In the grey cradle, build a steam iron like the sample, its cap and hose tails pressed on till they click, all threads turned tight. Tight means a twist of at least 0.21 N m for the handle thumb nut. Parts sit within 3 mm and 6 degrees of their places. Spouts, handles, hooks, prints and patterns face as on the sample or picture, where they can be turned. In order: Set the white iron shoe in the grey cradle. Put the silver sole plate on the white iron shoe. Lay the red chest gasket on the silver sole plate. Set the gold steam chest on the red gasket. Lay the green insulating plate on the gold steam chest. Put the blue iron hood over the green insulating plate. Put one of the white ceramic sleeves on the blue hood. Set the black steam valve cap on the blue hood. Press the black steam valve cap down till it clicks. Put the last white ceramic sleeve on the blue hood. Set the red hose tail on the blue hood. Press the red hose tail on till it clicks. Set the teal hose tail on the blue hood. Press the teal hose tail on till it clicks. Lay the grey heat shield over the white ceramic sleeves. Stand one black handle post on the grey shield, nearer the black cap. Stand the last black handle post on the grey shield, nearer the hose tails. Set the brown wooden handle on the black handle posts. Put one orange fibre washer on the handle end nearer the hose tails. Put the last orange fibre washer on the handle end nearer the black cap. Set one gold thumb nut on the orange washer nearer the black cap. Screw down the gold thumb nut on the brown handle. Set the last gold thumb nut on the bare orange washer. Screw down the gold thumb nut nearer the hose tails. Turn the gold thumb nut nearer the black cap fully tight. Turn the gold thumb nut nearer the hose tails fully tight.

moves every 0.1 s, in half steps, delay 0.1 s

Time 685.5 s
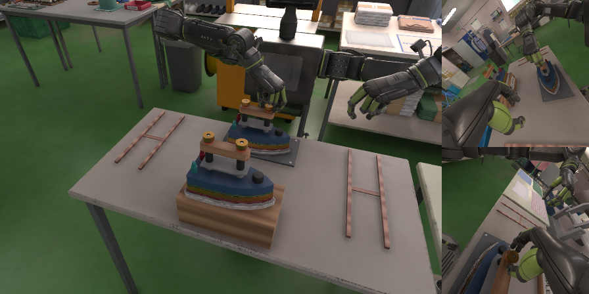C540 R538622448501600498588498452030t515524624i524569625m506569625r490540566l479539560e454575502 L592604408482598509598519499032t516477624i524430626m506430625r490460566l479461560e665598450

Rt500499500i500496500m500495500
Ri500496500m500495500
Ri500496500m500495500
R499498503498502501500i500496500m500501500
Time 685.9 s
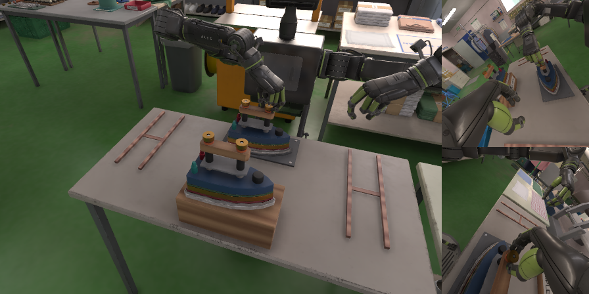C540 R538622448501600498588499452023t515525624i524564625m506563625r490540566l479539560e454575502 L592604408482598509598519499032t516477624i524430626m506430625r490460566l479461560e665598450

Rt500501500i500500501m500499499
Rt501515497i499495498m500493497r500500499l500501499
Rt503526493i498489496m499487495r500500497l501500497
R497498502500504500500t502523493l501501497
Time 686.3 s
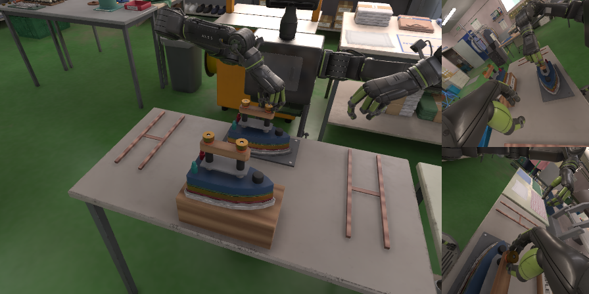C540 R538622448500600498587499451021t515526624i524562626m506562625r490540566l478539559e454574503 L592604408482598509598519499032t516477624i524430626m506430625r490460566l479461560e665598450

R497498502500518500500t503525491i498488495m499487494r500500497
R498498501500532500500t504528490i498486495m499485493r500500497l501500498
R498498501500538500500t506531488i497484494m499483492r500500497l500500498e517456525
R497498502500540500500t508534485i497483493m499481490r500500497l500500498
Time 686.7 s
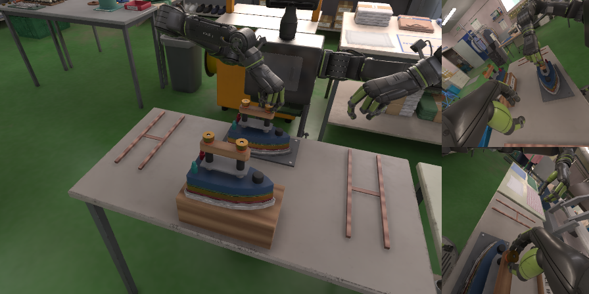C540 R538622448500600498580499441018t512528624i524561625m506561625r490540562l479540556e455571505 L592604408482598509598519499032t516477624i524430626m506430625r490460566l479461560e665598450

R496498500500540500500r500500497l500500498
R496498500500540500500l500501498
R497496499500540500500m503484492r500501497l500501498
R497496499498540501500e541452522
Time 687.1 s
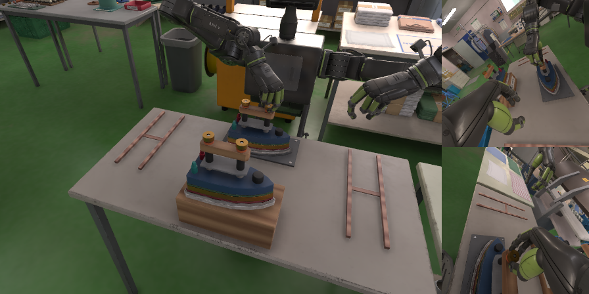C540 R538622448500600498560499420015t511530623i525561625m502560624r490540559l479540553e460562510 L592604408482598509598519499032t516477624i524430626m506430625r490460566l479461560e665598450

R497498499498540501500
R496498500500540500500t512532486m500481490r499501499l500501499
R496498500500540500500
R499498503500538500500e550462515
